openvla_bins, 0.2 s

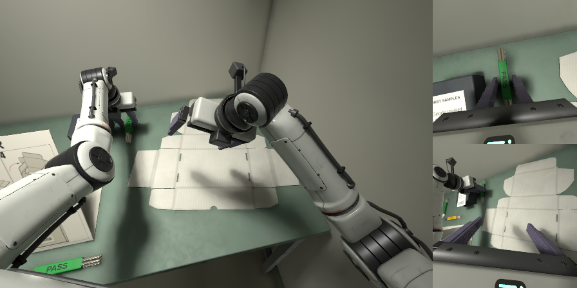R -47 -16 533, -43 19 88, 89 27 38, 128. L -338 -82 803, -6 34 94, 98 -13 11, 41. Base. Head 10 50. Camera 581, 0 -64 -77

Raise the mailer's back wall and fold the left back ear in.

101 137 146 151 101 134 249 129 124 115 128 128 128 83 128 128 128 128 128
